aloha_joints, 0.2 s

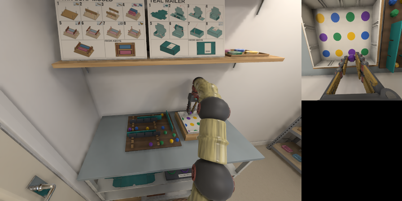R joints 34 32 13 58 1 77 -22, 631 -401 107, 0 1 -100, 21 98 1, 26. Torso joints 36. Base. Camera 62 159 707, 79 -26 -56, -31 -95 0
[0.593, 0.557, 0.231, 1.017, 0.010, 1.336, -0.387, 0.20, 0.036, 0.000, 0.000, 0.000]

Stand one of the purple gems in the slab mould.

[0.593, 0.557, 0.258, 1.044, 0.010, 1.283, -0.387, 0.14, 0.036, 0.000, 0.000, 0.000]
